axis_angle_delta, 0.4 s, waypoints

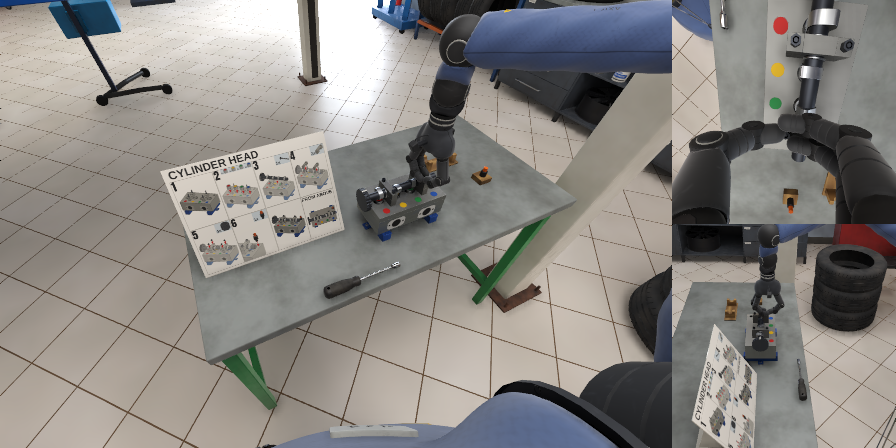R 717 -403 975, 0 0 -100, 97 25 0, 0, tips 0 -10 159, 15 2 157, -15 15 162. Base. Head -12 49. Camera 132 -23 1541, 64 -13 -76, -21 -98 0

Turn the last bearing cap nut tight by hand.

position: 0.3 0.0 -0.1; rotation: 0.00 0.03 -1.00 6.4; gripper: 0.4; thumb: 0.0 -0.5 0.1; index: 0.0 0.5 0.1; middle: 0.0 0.5 0.0
base: 0.0 0.0 0.0
